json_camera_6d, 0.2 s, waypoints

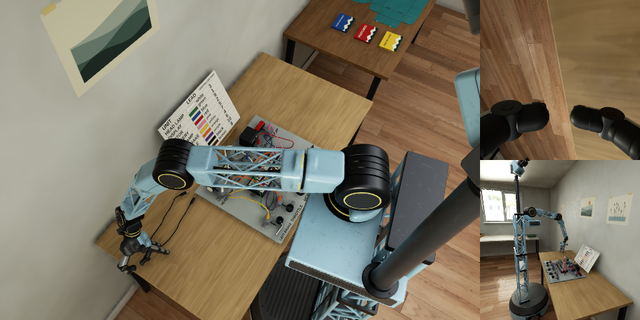R -413 433 1618, -2 85 52, 67 -38 64, 19, tips 0 -22 158, 30 125 157, 0 20 160, -30 125 157. Base. Camera 1657, 0 -53 -85
{"arm": {"position": [-0.413, 0.433, 1.618], "rotation": [-0.740, -0.365, 0.565, 0.672, -0.377, 0.637], "gripper": 0.019, "thumb": [0.000, -0.022, 0.158], "index": [0.030, 0.125, 0.157], "middle": [0.000, 0.020, 0.160], "ring": [-0.030, 0.125, 0.157]}, "base": [0.000, 0.000, 0.000]}

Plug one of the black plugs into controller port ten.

{"arm": {"position": [-0.406, 0.442, 1.614], "rotation": [-0.740, -0.357, 0.570, 0.672, -0.366, 0.644], "gripper": 0.019, "thumb": [0.000, -0.022, 0.158], "index": [0.030, 0.121, 0.160], "middle": [0.000, 0.020, 0.160], "ring": [-0.030, 0.125, 0.157]}, "base": [0.000, 0.000, 0.000]}
